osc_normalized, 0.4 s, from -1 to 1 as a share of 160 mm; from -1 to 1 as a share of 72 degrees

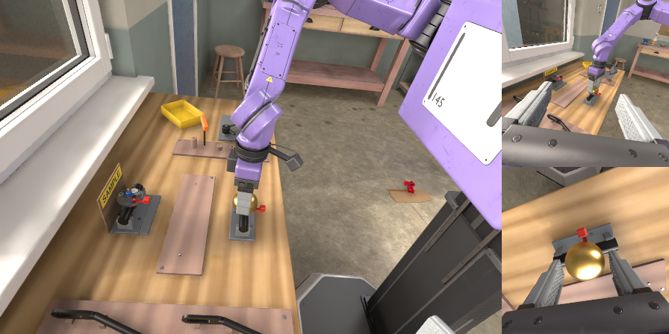R 450 -39 824, 0 0 -100, 12 99 0, 67. L 341 334 1029, 44 -89 -10, -90 -44 -5, 94. Camera 480 407 1272, -6 -78 -63, -99 -1 11

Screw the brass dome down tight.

[0.001, 0.003, 0.000, 0.000, -0.001, 0.099, -0.42, 0.000, 0.000, 0.000, 0.000, 0.000, 0.000, -1.00]
